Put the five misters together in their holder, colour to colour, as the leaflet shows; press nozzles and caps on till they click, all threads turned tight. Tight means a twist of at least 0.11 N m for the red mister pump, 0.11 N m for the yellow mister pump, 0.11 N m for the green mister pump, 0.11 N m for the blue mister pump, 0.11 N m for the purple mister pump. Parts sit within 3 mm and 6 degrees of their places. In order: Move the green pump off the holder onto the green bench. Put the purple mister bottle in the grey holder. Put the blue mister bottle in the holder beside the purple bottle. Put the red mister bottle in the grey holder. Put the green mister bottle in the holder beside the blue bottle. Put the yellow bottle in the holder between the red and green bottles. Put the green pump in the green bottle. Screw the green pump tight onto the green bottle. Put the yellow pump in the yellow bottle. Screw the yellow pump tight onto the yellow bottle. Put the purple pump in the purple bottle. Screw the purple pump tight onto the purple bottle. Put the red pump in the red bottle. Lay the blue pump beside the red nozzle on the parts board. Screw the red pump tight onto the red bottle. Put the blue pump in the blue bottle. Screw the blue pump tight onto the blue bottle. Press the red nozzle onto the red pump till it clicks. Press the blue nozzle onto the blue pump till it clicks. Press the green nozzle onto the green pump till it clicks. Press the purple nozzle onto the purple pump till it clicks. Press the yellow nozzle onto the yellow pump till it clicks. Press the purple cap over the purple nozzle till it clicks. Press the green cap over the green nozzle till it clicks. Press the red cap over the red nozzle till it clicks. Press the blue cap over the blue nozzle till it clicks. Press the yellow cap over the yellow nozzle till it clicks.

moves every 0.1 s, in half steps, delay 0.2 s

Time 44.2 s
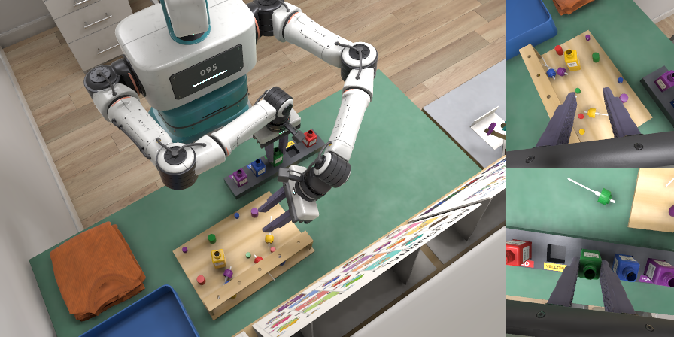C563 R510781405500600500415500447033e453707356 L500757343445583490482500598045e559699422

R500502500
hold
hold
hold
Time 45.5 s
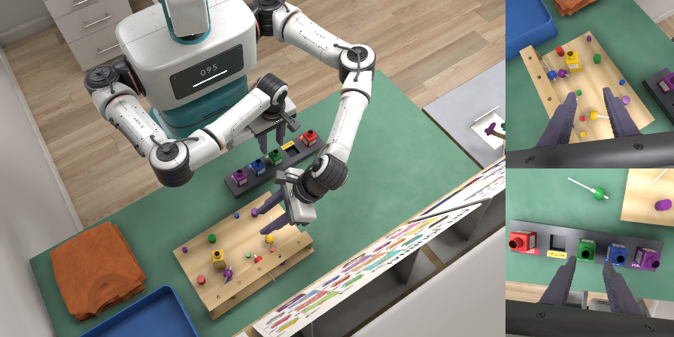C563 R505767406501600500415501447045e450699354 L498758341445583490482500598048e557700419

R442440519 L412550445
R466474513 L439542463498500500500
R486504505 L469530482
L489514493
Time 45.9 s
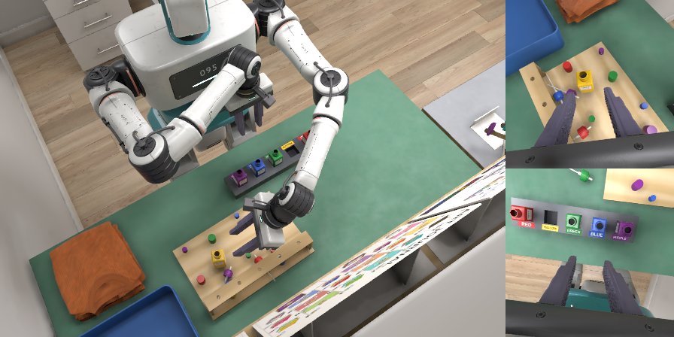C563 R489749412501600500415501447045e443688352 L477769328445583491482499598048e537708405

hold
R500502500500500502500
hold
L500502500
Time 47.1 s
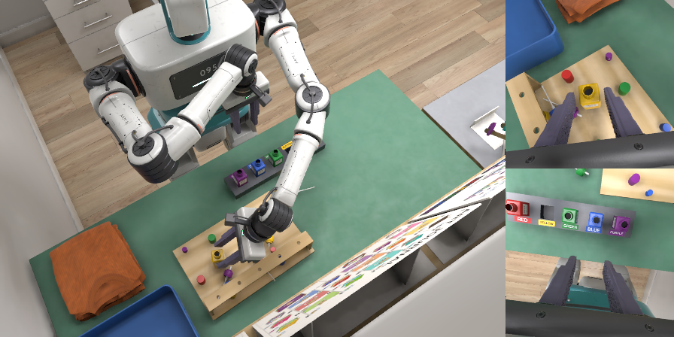C563 R488750412500600500415500447045e444689352 L469781326444582490482500598048e530715403

hold
hold
L500500500500502500490
L500498500500502502490
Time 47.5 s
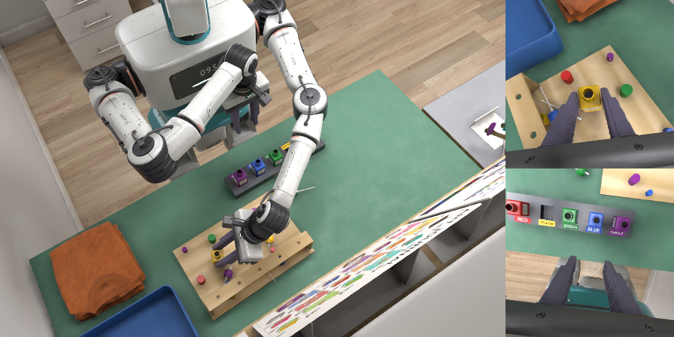C563 R488750412500600500415500447045e444689352 L468782326444582489481500598033e530715403

L500488500500500502490
L501472502500500500500
L506442512499508496500
L515416524499516494500
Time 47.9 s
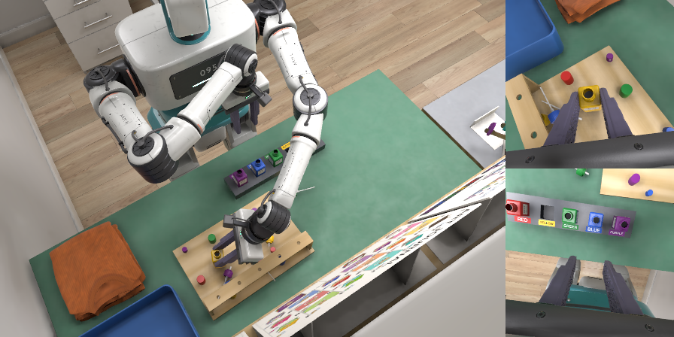C563 R488751412500600500415500447045e444689352 L468780326444582490482500598033e531714403

L532408549499524494500e537436517
L545416572499532494500
L558430587500534492500
L564444597502536492500
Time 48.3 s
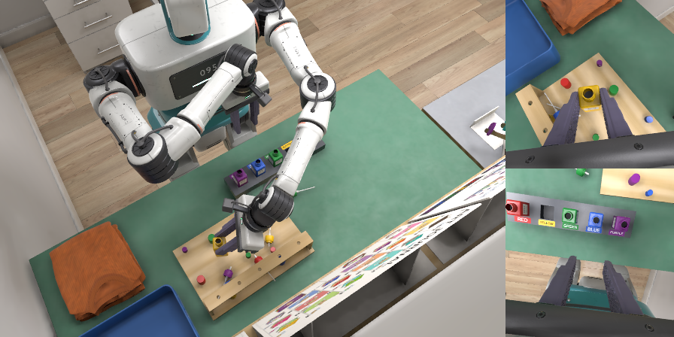C563 R488750412500600500415500447045e444689352 L473762334447585496496502600033e539701407

L566458604503540495500
L569470607503540495500
L572482605503540495500
L574492606505542497500e552494551
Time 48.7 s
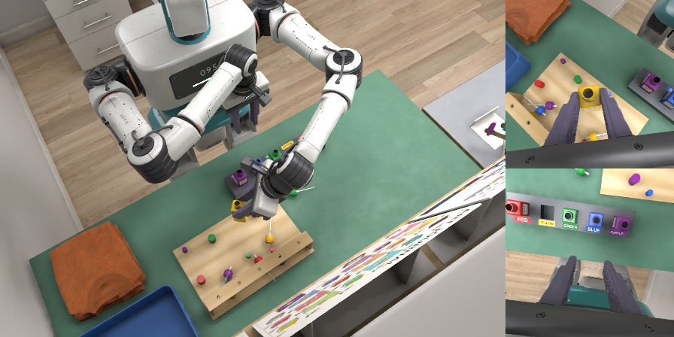C563 R488751412500600500415500447045e444689352 L487751355452587509524502597033e554694418

L576502606506542499500e551500555
R500500498500498498493 L576512606506542501500e548506557
R506504493501490494500 L576524604506540501500
R515512481503480486500 L573534601507540504500
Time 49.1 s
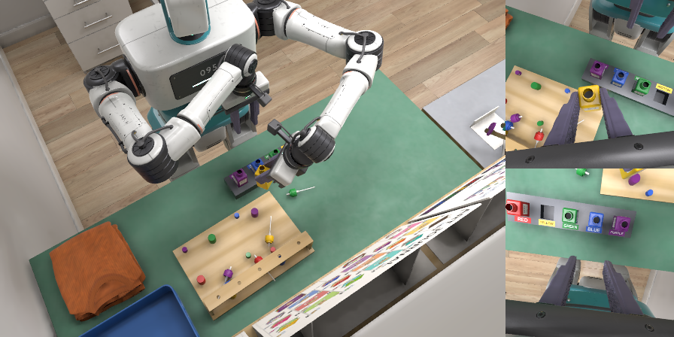C563 R488750412500600500415500447045e443689351 L504749378459588524552501585033e566694431

R534536459504460474500 L567550598507538504500
R549562440501440461500 L561564592507536506500
R556576427497428450500 L540576583507532506500
R558578421491424442500 L520580571507524506500e515534530
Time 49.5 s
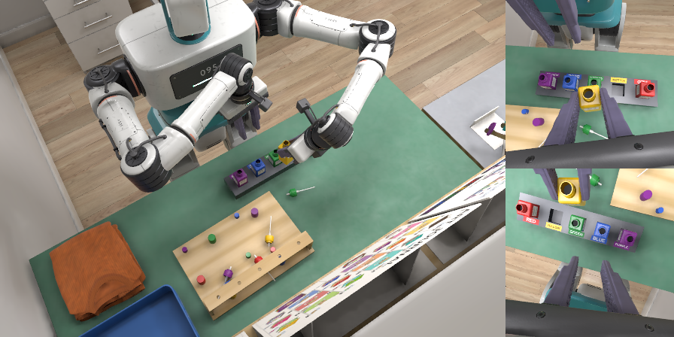C563 R494756405515599504431513429038e433700344 L519758400466586538574500567033e575701444

R554576420484426439500 L506560545503516503500
R553572422475430439500e379576490 L497534522502508500500
R556570427471438442500 L496514509
R555568439472450446500
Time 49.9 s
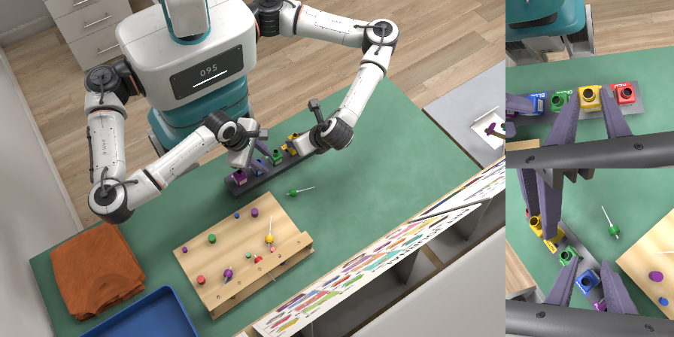C563 R506774388550586515489523403038e407720338 L523772413470583546584501554033e578707448

R542550463479468460500
R526528486489484479500
R515512499496494491500
R506504501499500498500
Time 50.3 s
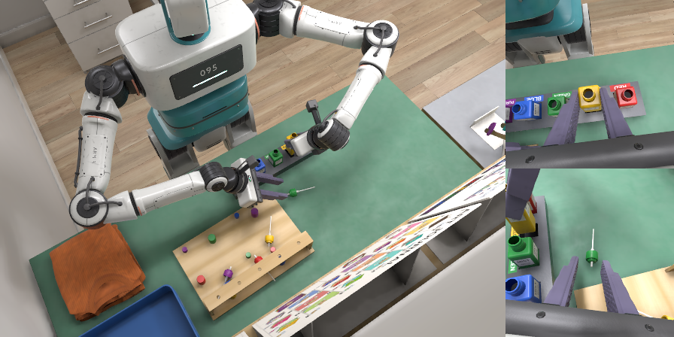C563 R516786378570568520526502404038e399729339 L523773414470583547584500554033e578707449

hold
hold
R508504502 L500508500
R516512504 L500516500501502502500
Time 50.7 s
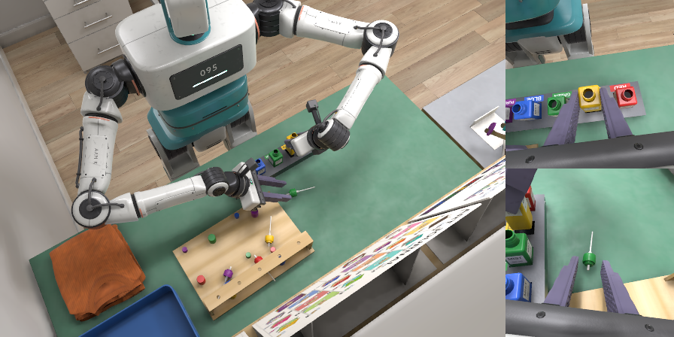C563 R517787378571567520527500404038e399730340 L523773414470583547584500554033e578707448

R525522506 L502520500
R529526509 L502522500
R524522510 L500524500
R517516506 L498526500
